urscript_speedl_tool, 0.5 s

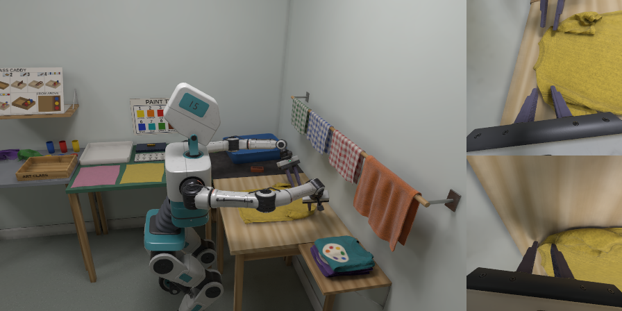R 454 990 1414, 19 83 53, -98 17 8, 34. L 400 989 1642, 35 83 -43, -89 17 -42, 34. Base. Camera 1024, 1 44 90, 100 -2 0

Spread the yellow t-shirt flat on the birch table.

speedl(in_tool([-0.036, -0.006, -0.079, -0.11, 0.16, -0.06]), a=5) # right
rq_move(186) # right
speedl(in_tool([0.030, -0.010, -0.098, 0.03, -0.18, -0.26]), a=5) # left
rq_move(186) # left
set_base([0.000, 0.000, 0.000])
